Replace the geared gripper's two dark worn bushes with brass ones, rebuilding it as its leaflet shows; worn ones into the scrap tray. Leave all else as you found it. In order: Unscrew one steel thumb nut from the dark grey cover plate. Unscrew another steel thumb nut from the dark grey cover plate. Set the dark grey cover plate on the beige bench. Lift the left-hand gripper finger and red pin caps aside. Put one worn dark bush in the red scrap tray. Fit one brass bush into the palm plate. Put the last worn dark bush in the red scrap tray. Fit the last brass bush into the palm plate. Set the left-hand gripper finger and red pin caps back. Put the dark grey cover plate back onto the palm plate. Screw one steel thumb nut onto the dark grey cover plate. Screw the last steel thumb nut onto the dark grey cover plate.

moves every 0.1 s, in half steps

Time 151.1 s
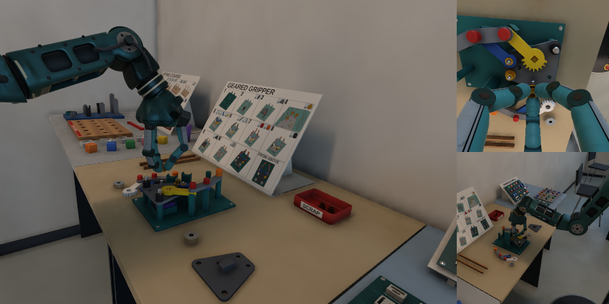C518 R468556387500600500402500482007t500488651i510506651m491505651e407510335

Ri489490492m511491493
R502502501i489490492m511491493
Ri489490492m511491493
Ri489490492m511491493
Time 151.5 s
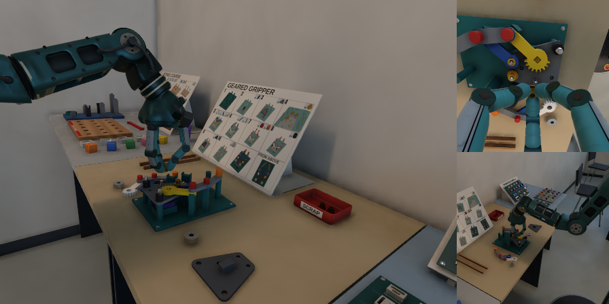C518 R468556387500600500402500482007t500488651i510506651m491505651e408510335

Ri489490492m511491493
Ri489490492m511491493
Ri489490492m511491493
Ri489490492m510491493
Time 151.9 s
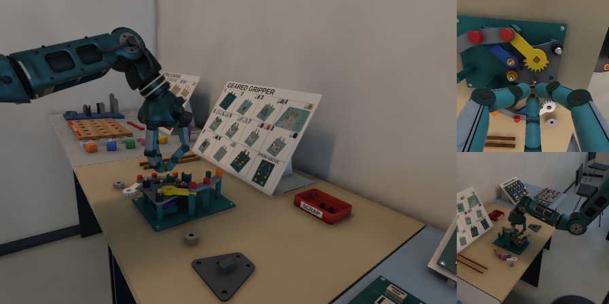C518 R468556387500600500402500482007t500488651i510506651m491505651e408510335

Ri489490492m510491493
R498502499i489490492m510491493
R495510497i489490492m510491493
R494516498i489490492m510491493
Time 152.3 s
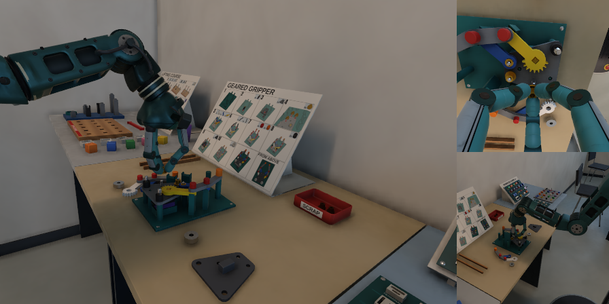C518 R468558387500600500402500482007t500488651i510506651m490505651e407510335

R496518499i489490492m510491493
R500516500i489490492m510491493
Ri489490492m510491493
Ri489490492m510491493
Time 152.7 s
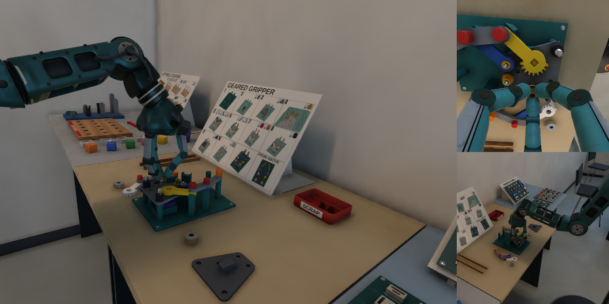C518 R468560387500600500402500482007t500488651i510506651m490505651e407511334

Ri489490492m510491493
Ri489490492m510491493
R500504500i489489492m510491493
R497510501i489489492m510491493
R497516501i489489492m510491493
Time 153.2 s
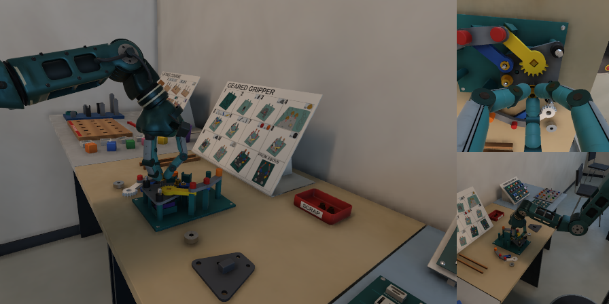C518 R467562387500600500402500482007t500488651i510506651m490505651e406511334

R500518500i489489492m510491493
R500520500i489489492m510491493
R500520500i489489492m510491493
R500514500i489489492m510491493
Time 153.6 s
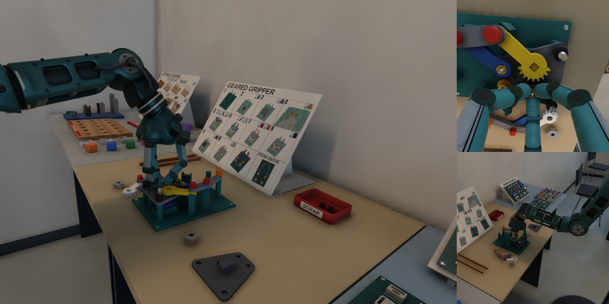C518 R467566387500600500402500482007t500488651i510506651m490505651e406511334

R500508500i489489492m510491493
Ri489489492m510491493
Ri489489492m510491493
Ri489489492m510491493
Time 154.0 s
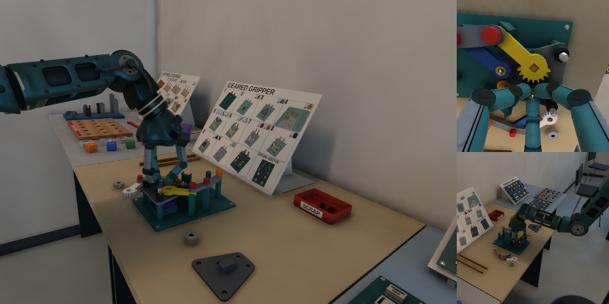C518 R467566387500600500402500482007t500488651i510506651m491505651e406511334

Rt500507497i493493496m506494496
Rt500501499i499499499m501499499
Rt500499500i501500500m499500500
Rt500499500i501501500m499501500
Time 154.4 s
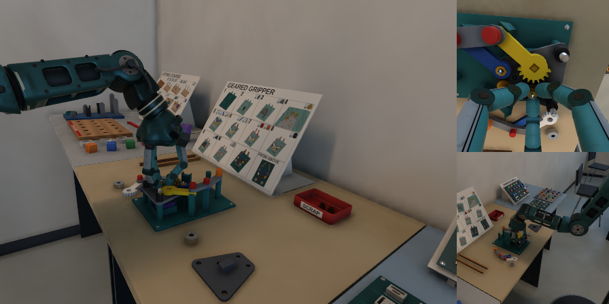C518 R467566387500600500402500482010t500486652i511506652m489506652e406511334

Rt500498500i502501500m498501500
Rt500498500i502501500m498501500
R500500500t500497500
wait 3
R500492500
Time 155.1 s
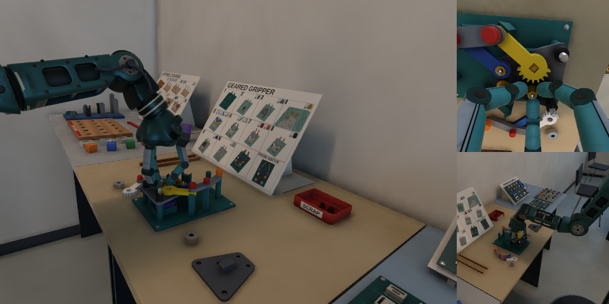C518 R467566387500600500402500482014t500483651i513507652m487507652e406511334

R500476500t500501500
R496464507i502501500m498501500
R484464520t500499501
R474472531500506500500i502501501m498501501
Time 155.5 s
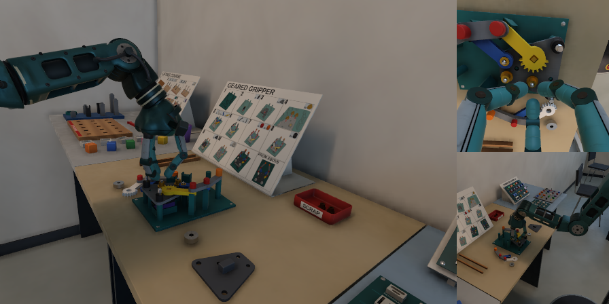C518 R466560388500600500402500482016t500483652i514508652m486508652e406511335

R476484532500520500500m498501501
R480492530500532500500
R478498529500536500500
R475500534500536500500
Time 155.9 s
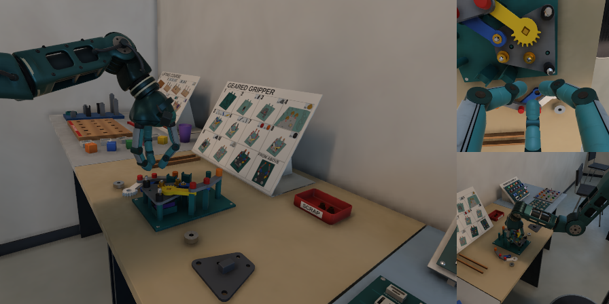C518 R461558395501600501400500501019t500482652i515509653m485509652e406509341

R469500539499536502500
R466500543499536502500
R468502541500534500500
R471504536500534500500
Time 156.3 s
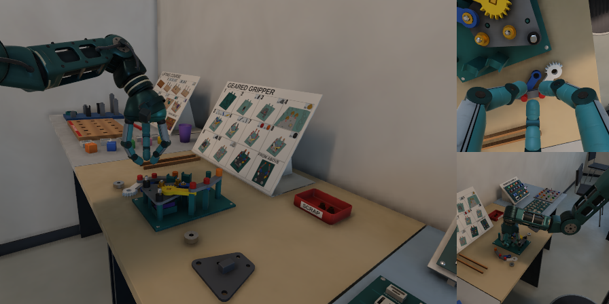C518 R454558403500600500404500527019t500482652i515509653m484509652e406505350

R478506529500536500500
R479512527499532502500
R476526532499520502500
R477534530500508500500
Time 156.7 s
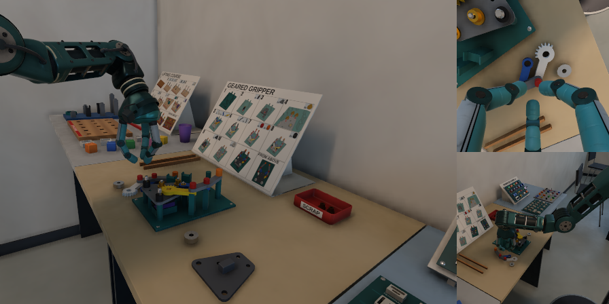C518 R449561410500600500412500547019t500482652i515509653m484509652e407500358

R484534520
R493528507
hold
R498504499
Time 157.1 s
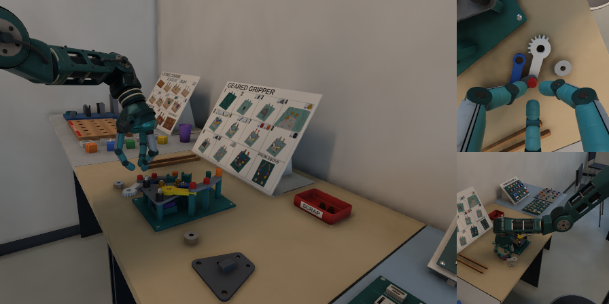C518 R447567412500600500412500548019t500482652i515509653m484509652e406498361

R500500500
hold
R500502500t500498500i502501500m498501500
R500510500
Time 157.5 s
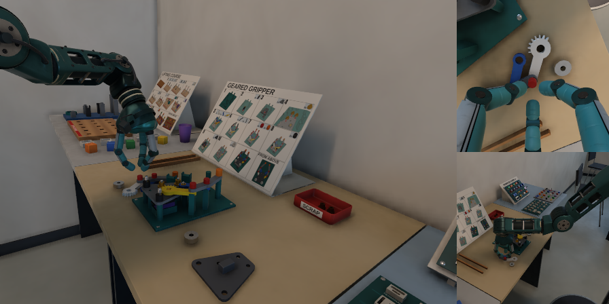C518 R447567412500600500412500548020t500482652i516509653m484509652e406498361

R500518500
R502526501
R502530501
R500526500
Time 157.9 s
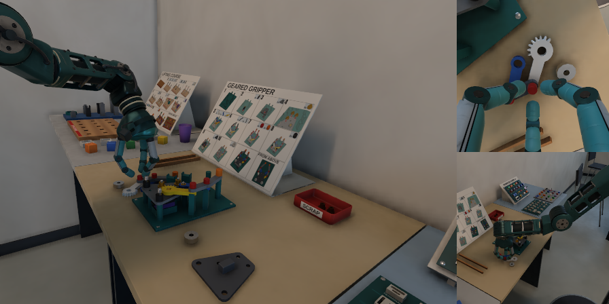C518 R447572412500600500412500548023t500480652i517510653m483510652e407496362

R500516500
R500508500
hold
hold
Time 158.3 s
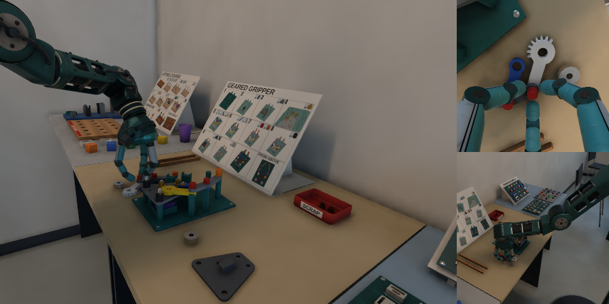C518 R447575413500600500412500548023t500480652i517510653m483510652e407496363

Rt500501500i498499500m501499500
Rt500505500i495497500m504498500
hold
Rt500505500i495497500m504497500
Rt500505500i495497500m504497500
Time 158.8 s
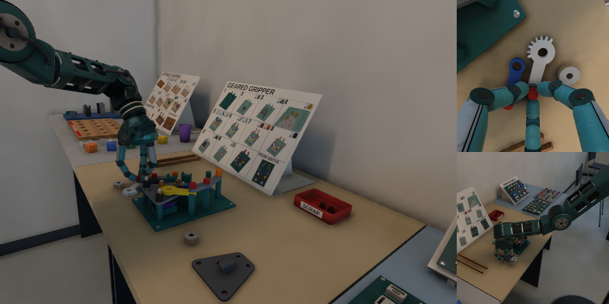C518 R447574413500600500412500548014t500485652i513507653m486508653e407496363

Rt500505500i495497500m504497500
Rt500501499i497498498m502499499
Rt500506496i491495494m508495495
Rt500511494i485492490m514492491
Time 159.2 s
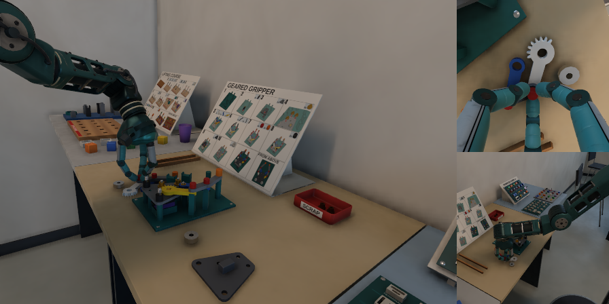C518 R447574412500600500412500548010t500487653i511506653m488507653e407496363

R500500500t500514493i483490489m517490489
Ri484491490
hold
Ri485491491
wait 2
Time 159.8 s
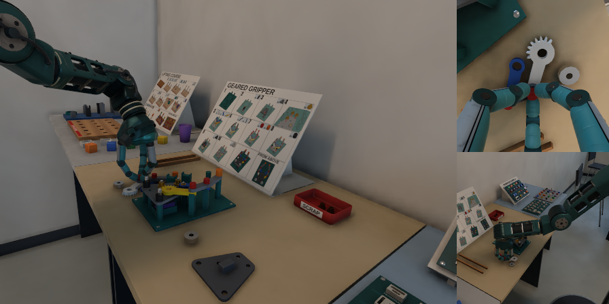C518 R447574413500600500412500548009t500487652i510506652m488507653e407496363

R500498500
hold
R500490500
R500480500
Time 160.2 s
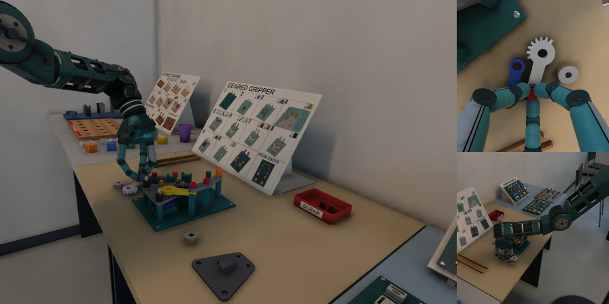C518 R447573413500600500412500548009t500487652i510505652m488507653e407496363

R501460498
R505438496
R518420491
R534416482499502502500i486492492m517489489
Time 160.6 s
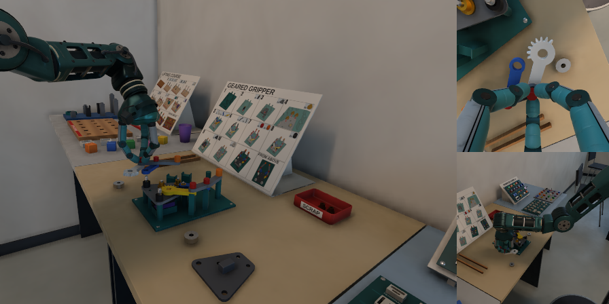C518 R448562412500600500412500548009t500487652i509505652m488507653e407499359

R556434470501502503500m517489489
R576462459499502504500m517489489
R582488454499502504500m517488489
R577500458499502504500m517488489
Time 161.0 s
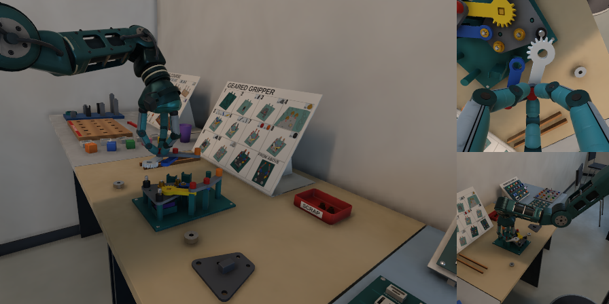C518 R464552403497600500413497549009t500487652i510506652m488507653e414498356

R555510469501502503500m517488489
R534514482m517488489
R514510493m517488489
Rm517488489
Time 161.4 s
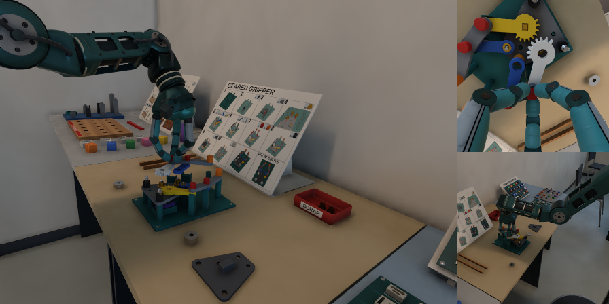C518 R471555399496600501413496550009t500487652i510506652m488507653e419497355

R500500500m517488489
Ri487492492m517488488
Rm517487488
Rt499514493m516487488
R500508500504500501500t499514493m516487488
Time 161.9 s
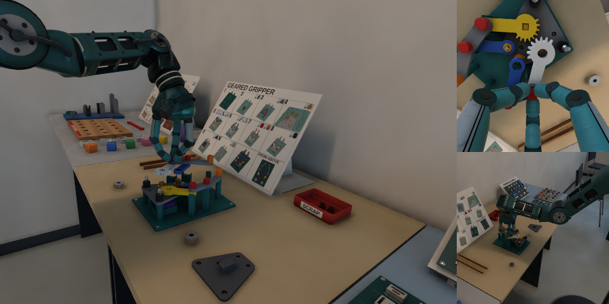C518 R471555399496600501413496550009t500487652i510506652m488507653e418497355

R499516497510502500500t499514493m516487488
R499522497507502497500t499514493m516487488
R499520497503500495500t499514493m516487488
R500512500m516487488
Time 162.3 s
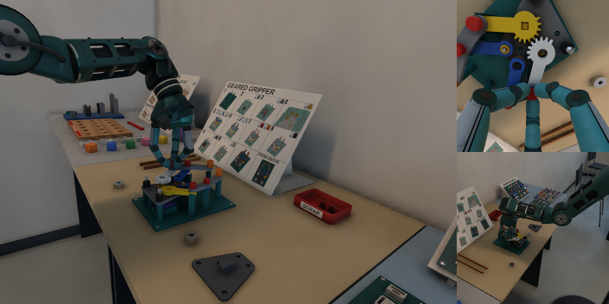C518 R471559399498600505414496550009t500487652i510506652m488507653e417499353

R500506500m516487488
R500502500498500499500m516487488
Rt499514493m516486488
Rt499514493m516486488
Rt499514493i487493493m516486488
